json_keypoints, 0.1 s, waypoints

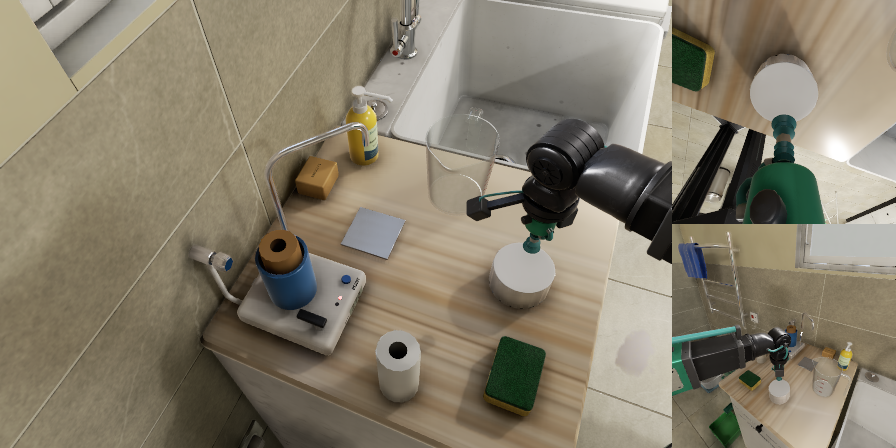R 175 -568 108, 0 0 -100, -25 -97 0, 40. Camera 581 -311 770, -23 -55 -80, -86 51 -10
{"arm": {"points": [175.0, -567.5, 228.2, 183.0, -538.7, 108.2, 168.0, -596.8, 108.2]}}

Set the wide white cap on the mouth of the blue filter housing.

{"arm": {"points": [176.6, -567.2, 206.2, 183.8, -538.7, 86.0, 168.0, -596.6, 86.3]}}
